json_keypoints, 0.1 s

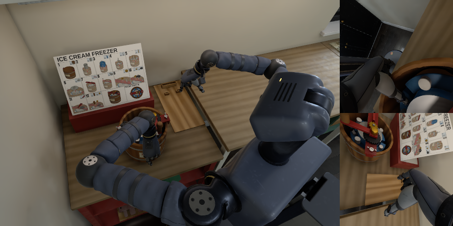R 526 -197 283, -13 -27 -95, 77 57 -27, 68, tips 15 -10 124, 15 102 125, 6 44 74, -10 40 66, -21 39 60. L 435 115 129, 16 -35 -92, 73 -58 35, 72, tips 15 13 123, 15 -104 124, 6 -44 74, -9 -40 66, -21 -39 60. Base. Camera 24 408 1063, 45 -43 -78, -63 -78 6
{"right": {"points": [542.0, -164.7, 397.6, 492.2, -222.4, 295.0, 560.4, -172.0, 271.3], "thumb": [15.2, -10.2, 123.6], "index": [15.0, 102.0, 124.9], "middle": [6.3, 43.7, 74.2], "ring": [-9.9, 40.5, 66.0], "little": [-21.1, 38.9, 59.9]}, "left": {"points": [415.9, 157.6, 239.2, 468.8, 88.8, 144.6, 401.6, 142.2, 112.5], "thumb": [14.6, 12.8, 122.8], "index": [15.4, -104.0, 124.3], "middle": [6.0, -43.8, 74.3], "ring": [-9.5, -40.2, 66.5], "little": [-21.0, -38.8, 60.0]}, "base": [0.0, 0.0, 0.000]}

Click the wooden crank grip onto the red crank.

{"right": {"points": [542.5, -164.8, 397.5, 492.6, -222.6, 294.9, 560.9, -172.1, 271.2], "thumb": [14.5, -9.6, 123.9], "index": [14.8, 103.0, 124.5], "ring": [-9.9, 40.5, 65.3], "little": [-20.9, 38.8, 59.9]}, "left": {"points": [414.4, 157.1, 236.3, 461.4, 92.7, 138.6, 404.7, 137.8, 112.1], "thumb": [14.8, 8.9, 123.8], "index": [15.1, -103.5, 125.0], "middle": [6.3, -43.4, 74.8], "ring": [-9.5, -40.2, 66.4], "little": [-20.8, -38.8, 59.9]}}
